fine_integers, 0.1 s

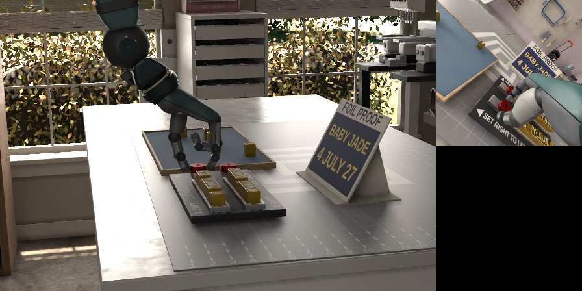R 80 -549 48, 0 0 -100, 1 -100 0, 16, tips 16 25 124, 15 70 125, 7 43 70. Base. Camera -1122 -360 348, 96 -18 -22, -19 -98 -2
7955,-54875,4777,31404,137,-11,1640,1611,2549,12440,1481,7040,12545,664,4339,6991,0,0,0

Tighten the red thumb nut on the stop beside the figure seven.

7918,-54876,4791,31410,145,11,1313,127,2905,12439,2976,6678,12546,660,4337,7001,7,0,1
